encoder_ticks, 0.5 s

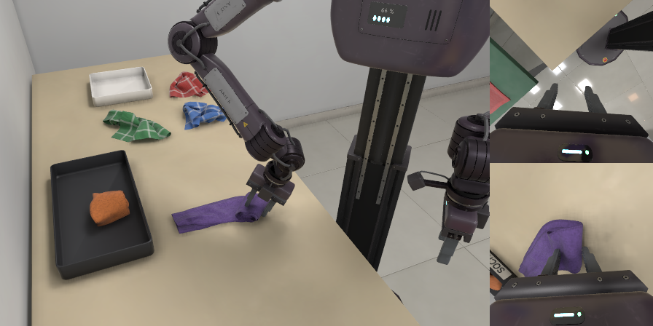R joints 11 53 -83 105 -41 -71 118, 148 -271 26, 2 -37 -93, -3 93 -37, 42. L joints -26 22 -29 128 41 -96 84, 270 169 181, 0 0 -100, -100 0 0, 52. Torso joints 940. Base. Camera 942 28 803, -74 -31 -60, -39 92 0
2171,2648,1102,3240,1578,1243,3392,42,1750,2294,1719,3502,2516,952,3007,52,940,0,0,2048

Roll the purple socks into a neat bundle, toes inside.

2123,2604,1168,3203,1511,1168,3416,34,1750,2294,1719,3502,2516,952,3007,52,940,0,0,2048
